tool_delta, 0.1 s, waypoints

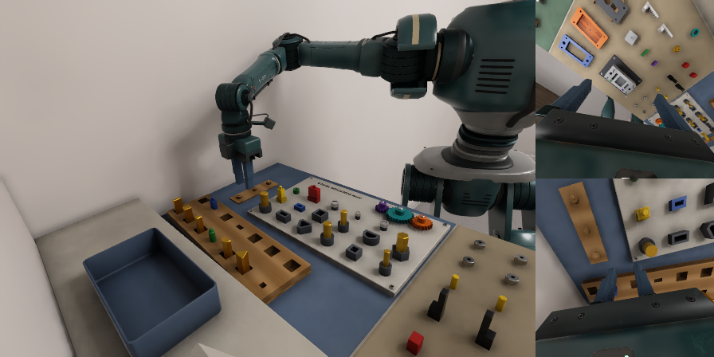R -85 334 668, 1 100 0, 66 -1 -75, 31. L 475 149 194, 0 100 0, -95 0 30, 110. Base. Camera 420, -4 44 90, 100 8 0

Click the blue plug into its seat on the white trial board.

R432457502501500503500 L500500500 B500500500
